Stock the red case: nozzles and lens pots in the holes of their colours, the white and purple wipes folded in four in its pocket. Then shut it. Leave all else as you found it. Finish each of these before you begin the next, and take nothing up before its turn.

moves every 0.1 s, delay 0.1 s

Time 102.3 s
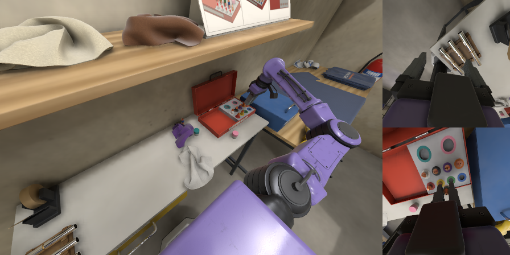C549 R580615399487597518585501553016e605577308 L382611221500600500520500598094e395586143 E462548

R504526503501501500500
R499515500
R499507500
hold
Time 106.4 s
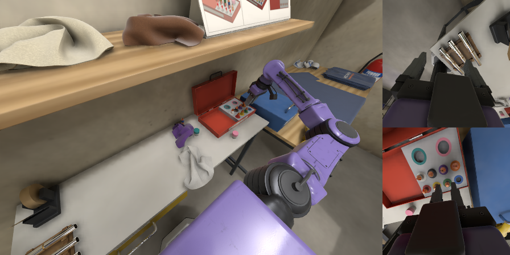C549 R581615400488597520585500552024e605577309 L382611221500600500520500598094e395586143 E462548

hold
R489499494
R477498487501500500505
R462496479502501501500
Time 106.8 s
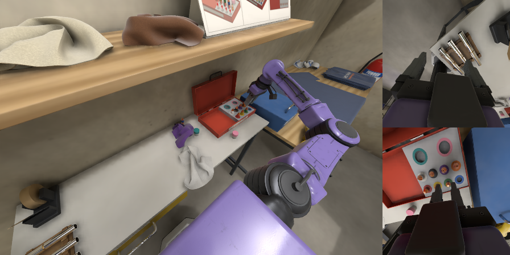C549 R579615399488597520585500552024e605577309 L382611221500600500520500598094e395585143 E462548

R453495474502501501500
R446495471502501502500
R444495470502500502500
R444495470502500502500
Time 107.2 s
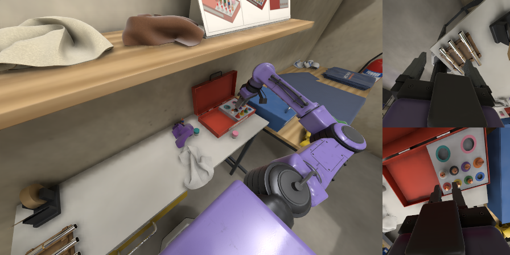C549 R562614390487597523586499551029e607578305 L382611221500600500520500598094e395585143 E462548

R444495470502500501500
R444495470502501501504
R443495470502501502500
R442496472502501502500
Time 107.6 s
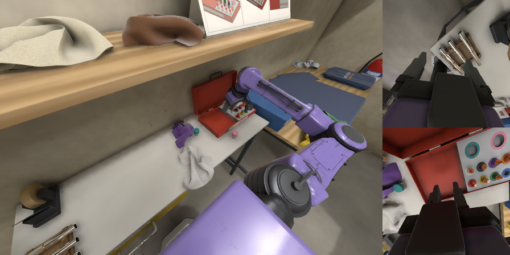C549 R543612380486596526586499550033e607578305 L382611221500600500520500598094e395585143 E462548

R442497474502500502500
R440500479502500502500
R439502483502501502500
R438505488502501502503
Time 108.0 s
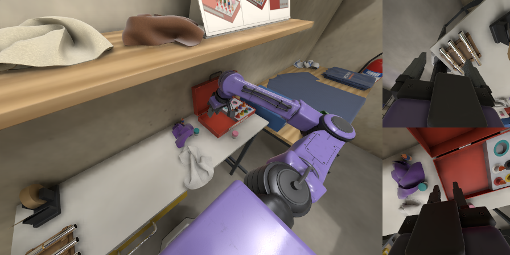C549 R522611371485594529587499550033e603576312 L382611221500600500520500598094e395585143 E462548

R438507493502501502500
R438509499503500502496
R441511506503501502500e459494535
R450514517
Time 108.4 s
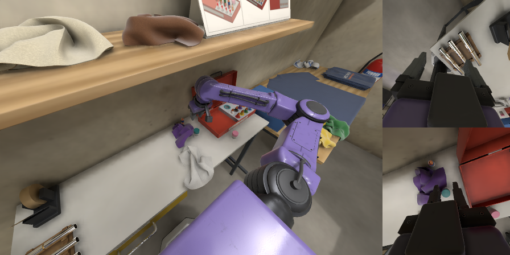C549 R500613368483593532588499548032e591572325 L382611221500600500520500598094e395586143 E462548

R461516526
R474514529
R484511523
R492505514
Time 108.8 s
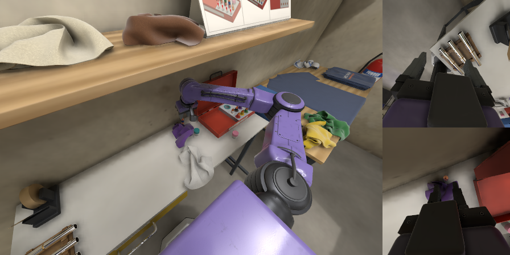C549 R486619376483593533588499548032e577570334 L382611220500600500520500598094e395585143 E462548

hold
R500500502
R501500501
hold
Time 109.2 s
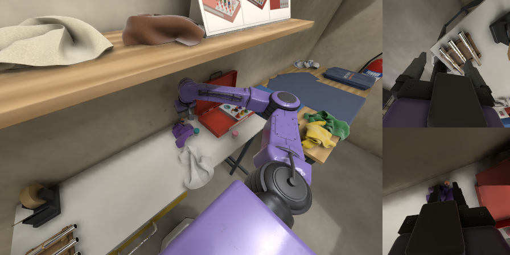C549 R485620378483593533588499548032e574570336 L382610221500600500520500598094e395585143 E462548

hold
hold
R499504502500500500503
R498510504500500501496
R497518506
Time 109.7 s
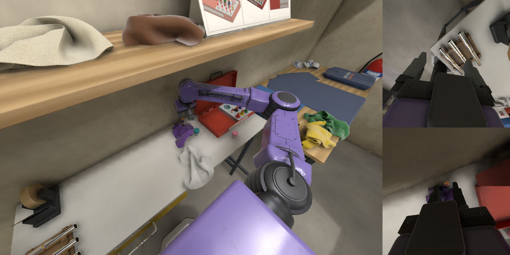C549 R485620379483593533588499548034e575571336 L382610221500600500520500598094e395585143 E462548

R498523507
R498524506500499500500
R499523503
R499518500
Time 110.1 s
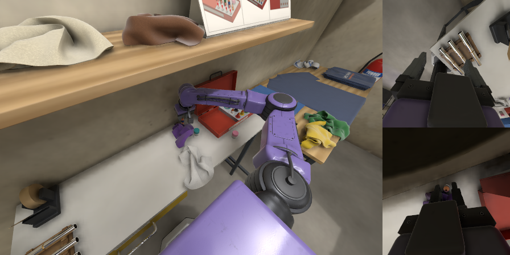C549 R484628381482593533588500548028e573572336 L382610221500600500520500598094e395585143 E462548

R500513499
hold
R500502500
hold
